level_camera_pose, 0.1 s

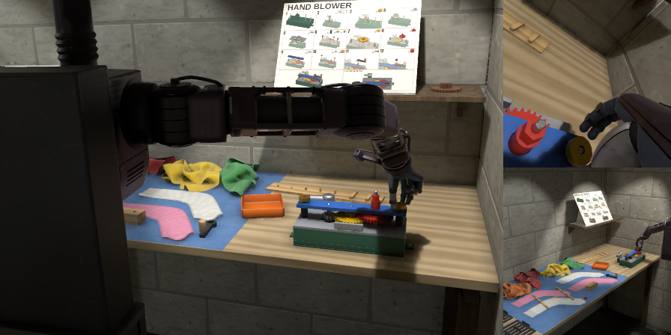R 345 462 1175, 0 100 0, 68 0 73, 41, tips 15 12 105, 20 66 105, 6 66 105, -8 34 56, -18 33 50. Base. Camera 579, -1 29 96, 100 4 0
R586615544500600500568500573041t500500500i500500500m500500500r500500500l500500500 B500500500

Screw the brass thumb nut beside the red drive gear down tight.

R586615543500600500568500573041t498500499i499501500m500501500
